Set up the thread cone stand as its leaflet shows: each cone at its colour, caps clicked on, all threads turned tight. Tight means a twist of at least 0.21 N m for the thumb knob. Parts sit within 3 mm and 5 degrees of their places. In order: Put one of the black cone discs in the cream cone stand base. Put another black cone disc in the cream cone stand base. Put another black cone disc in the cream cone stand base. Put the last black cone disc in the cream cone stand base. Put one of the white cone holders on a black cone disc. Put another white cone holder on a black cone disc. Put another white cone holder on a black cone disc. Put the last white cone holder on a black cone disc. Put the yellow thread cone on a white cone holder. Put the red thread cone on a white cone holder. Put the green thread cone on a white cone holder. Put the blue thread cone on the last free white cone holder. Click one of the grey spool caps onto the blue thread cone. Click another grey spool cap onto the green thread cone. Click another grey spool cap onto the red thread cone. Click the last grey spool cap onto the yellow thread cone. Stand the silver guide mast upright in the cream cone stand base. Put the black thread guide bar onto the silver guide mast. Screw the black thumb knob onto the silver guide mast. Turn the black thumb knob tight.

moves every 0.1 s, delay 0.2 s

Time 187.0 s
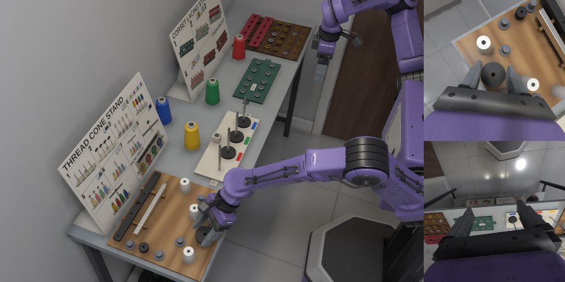C548 R592721525500600500471500404094e659684573 L493770403450584478459500591054e585675392

L511468562500510500500
L512471566500510500500
L512473567500510500500
L512473567500510500500
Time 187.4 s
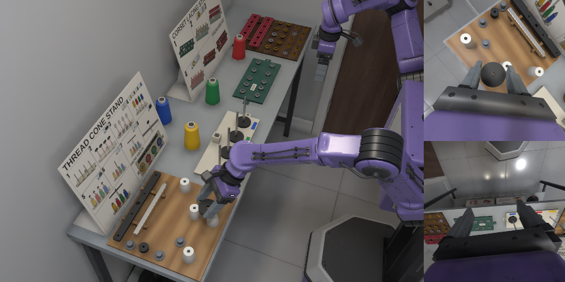C548 R592721525500600500471500404094e659684573 L496758417448584483468500595054e590670395

L512474566500510500500e505498524
L512474567501510500500e504499525
L512474566501510500500e503500526
L512476563500510500500e502502525
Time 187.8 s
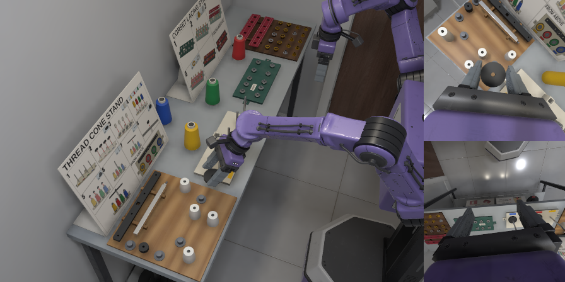C548 R592721525500600500471500404094e659684573 L500748441447584488480501598054e592669402

L511481557500509500500e500504523
L508495542500508500500e498505518
L505507526501506500500
L502511512
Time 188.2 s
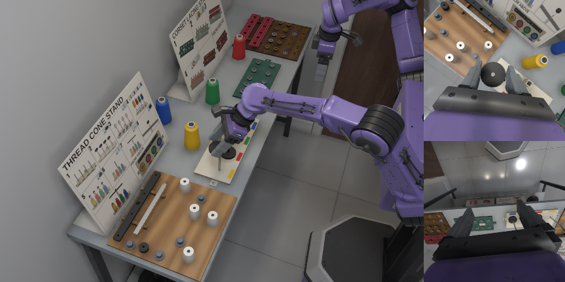C548 R592721525500600500471500404094e659684573 L503740459446584494489501599054e593669410

hold
hold
hold
hold
